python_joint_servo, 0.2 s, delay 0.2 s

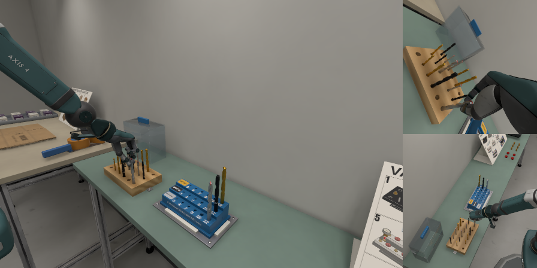R joints 16 2 140 -5 -22, 477 -115 130, 8 -26 -96, 100 3 7, 0, tips 15 35 124, 16 55 125, 6 43 69. Torso joints 618. Base. Camera 15 -613 460, 85 40 -33, 44 -90 2
arm.servo_j([0.273, 0.028, 2.435, -0.080, -0.385])
arm.gripper.move(0.000)
arm.move_thumb(0.015, 0.035, 0.124)
arm.move_index(0.016, 0.055, 0.125)
arm.move_middle(0.006, 0.043, 0.069)
torso.move(0.618)
base.move(0.000, 0.000, 0.000)

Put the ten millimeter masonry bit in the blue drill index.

arm.servo_j([0.277, -0.050, 2.401, 0.032, -0.388])
arm.move_thumb(0.016, 0.042, 0.122)
arm.move_index(0.017, 0.048, 0.123)
arm.move_middle(0.006, 0.044, 0.065)
